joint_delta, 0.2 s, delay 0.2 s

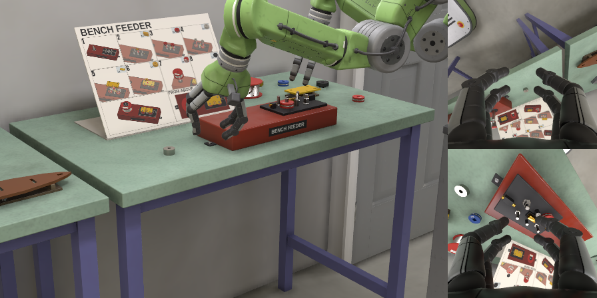R joints -22 -7 43 83 138 133 24, 488 0 131, 18 20 -96, -66 75 3, 43, tips 18 -29 146, 18 30 147, -18 28 146, -18 -29 146. L joints 78 -50 78 83 157 129 -56, 241 481 144, 40 3 -91, 42 88 22, 44, tips 18 30 147, 18 -30 147, -18 -30 147, -18 30 146. Torso joints 800. Base. Camera -848 1285 569, 75 -58 -33, -61 -79 0

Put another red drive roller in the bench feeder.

R547495509495428540576499t500500500i500499499m500500500r500500500 L500500500500500500500501t500500500i500500500m500500500r500500500 B500500500
